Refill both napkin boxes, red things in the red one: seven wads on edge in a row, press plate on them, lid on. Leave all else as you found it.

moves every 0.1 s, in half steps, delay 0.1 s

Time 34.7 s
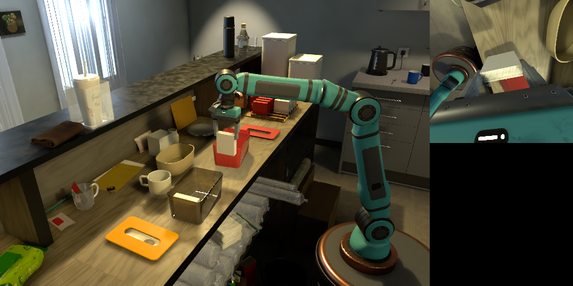C525 R508646569500600501410500543081

R438498375
R438498375
R441498374
R441498374499498502500
R441498374
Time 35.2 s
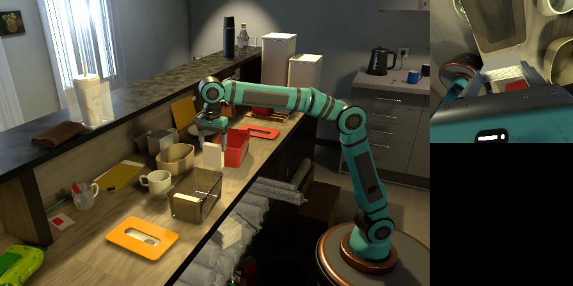C525 R494646542501600501409500542081

R439498376
R438496378
R442496380
R445498385
R457498407
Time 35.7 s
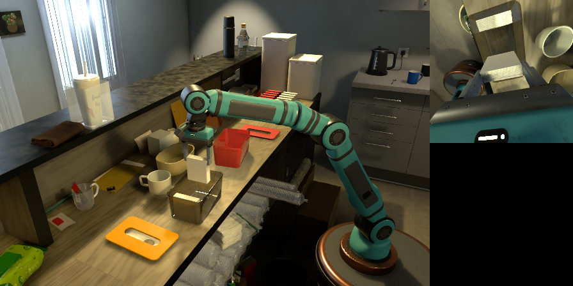C525 R481646516500600501409500542081

R469498432
R483496464
R494496484
hold
hold
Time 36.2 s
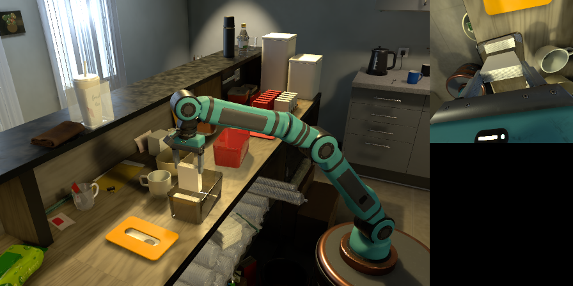C525 R475646504500600500409500542081

hold
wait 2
R503498507
R504498508
hold
hold
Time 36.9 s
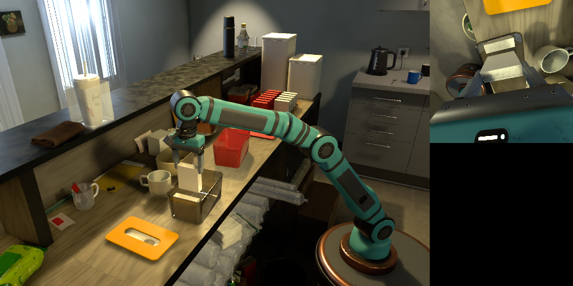C525 R475647504500600500409500542081

hold
R502520501
R502546501
R502574501
R502588501
R502586501
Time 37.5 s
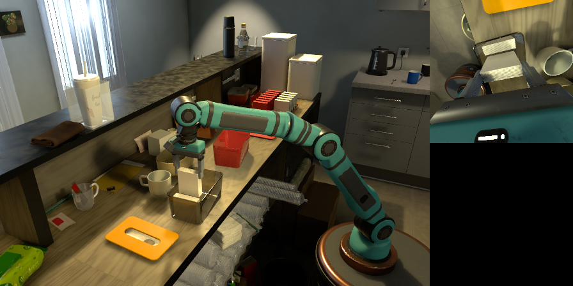C525 R475653504500600500409500542081

R502576501
R503560499
R501550498
R501540496
R499532497
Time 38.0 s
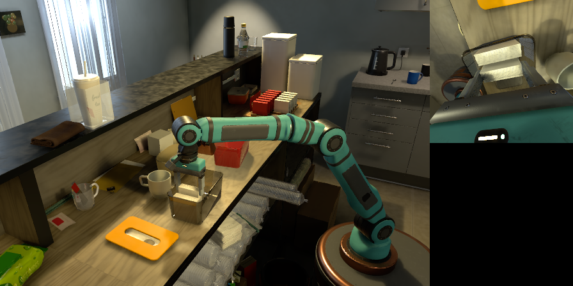C525 R475670504500600500409500542081

R501518498
R502508501500500500516
hold
hold
hold
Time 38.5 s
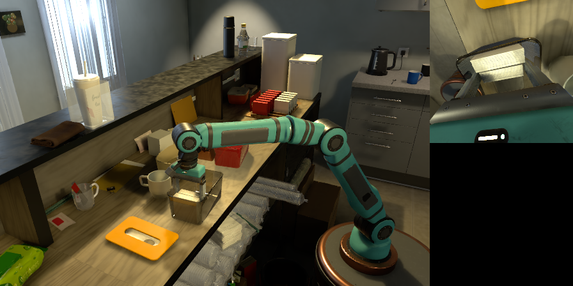C525 R475674504500600500409500542097

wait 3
R502468501
R503440502
R510424514
R519432532
R534456564
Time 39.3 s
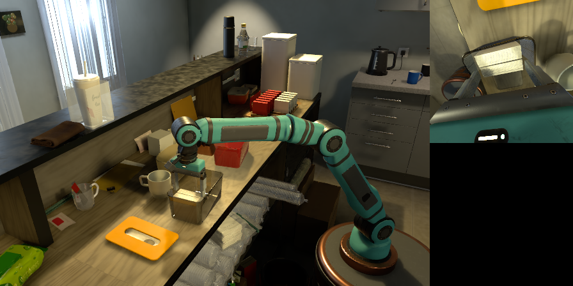C525 R475667504500600500409500542097

R548474593499500502505
R560488614
R564494622
R567498626
R565498627
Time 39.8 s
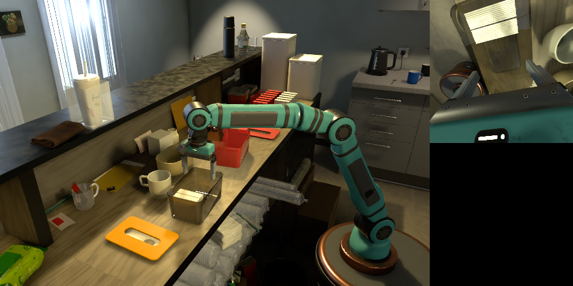C525 R484662522500600500409500542102

R567498628501502498500
R565496627
R565498627
R565496627
R567496628
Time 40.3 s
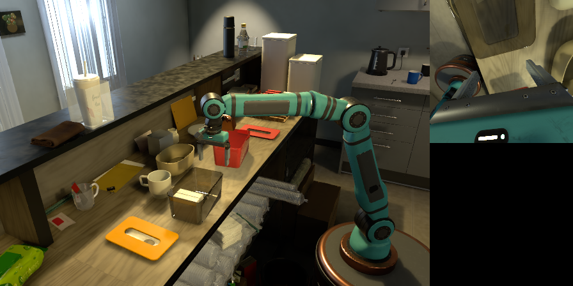C525 R497662549500600499409501542102

R567496628502502501500
R565498627
R565498627
R565498627
R565498627
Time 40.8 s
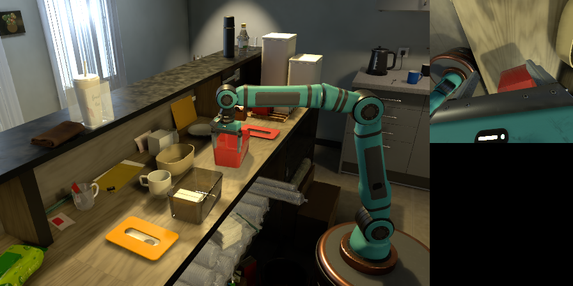C525 R511662576500600500410500543102

R565498627
R567496626
R565496627500502500500
R565498627
R565498627
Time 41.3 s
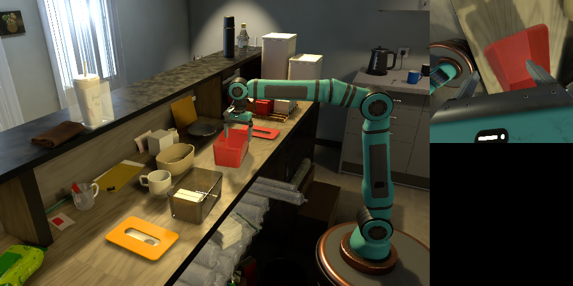C525 R524662603500600499410500543102

R565498625
R565498625
R565496625503502499500
R565498627
R565498627
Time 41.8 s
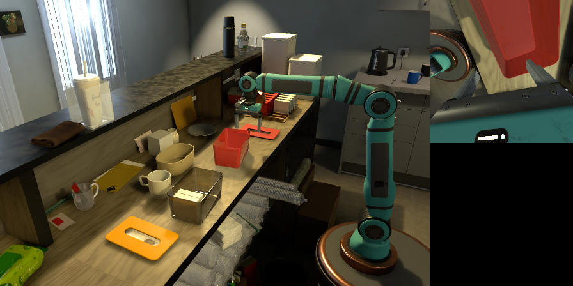C525 R538662630500600499410500544102

R564498626
R564498626
R564498626
R564498626
R564498626
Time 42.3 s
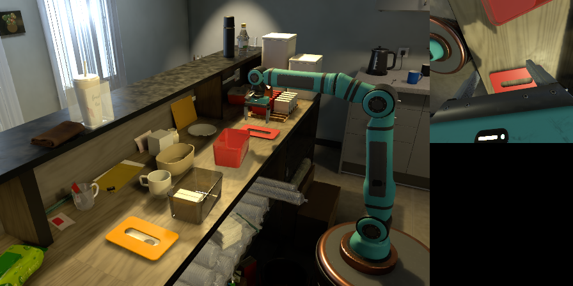C525 R551662657500600499410500544102

R565498625
R565498625503502499500
R565498625
R564496626
R564496626
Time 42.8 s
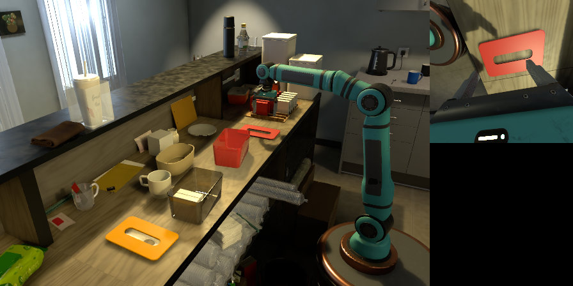C525 R565662684500600499411500545102

R564498626
R565498625
R565498625500502500500
R565498625
R565498625
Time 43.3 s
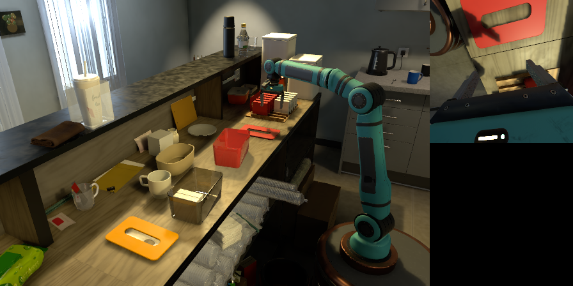C525 R578662711500600499411500545102

R565498625
R565496625
R565498625
R564498622501502498500
R560498614
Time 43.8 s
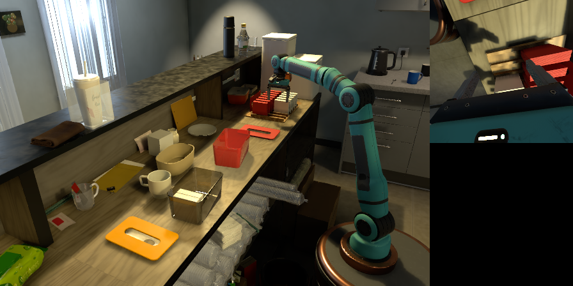C525 R592662738499600499411500546102

R550498593
R536496568
R523496537
hold
hold
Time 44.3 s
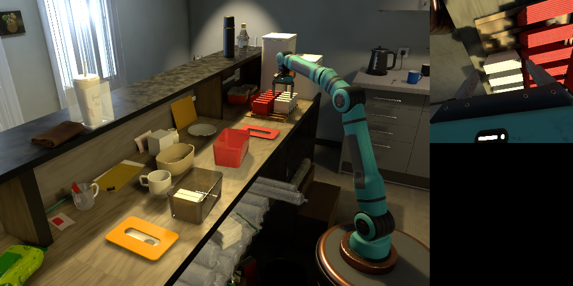C525 R601662757500600499411500547102

hold
hold
hold
R501498496
R500496493
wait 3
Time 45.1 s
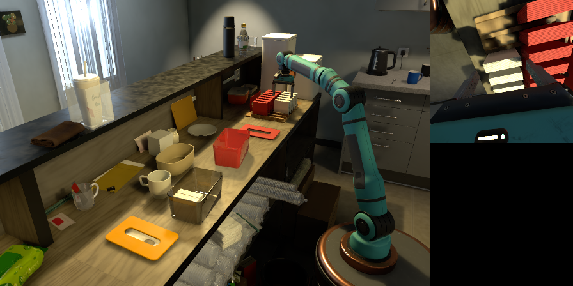C525 R601662757500600499411500547102

R501516498
R501534498
R501548498
R501546498
R502538497502500501500
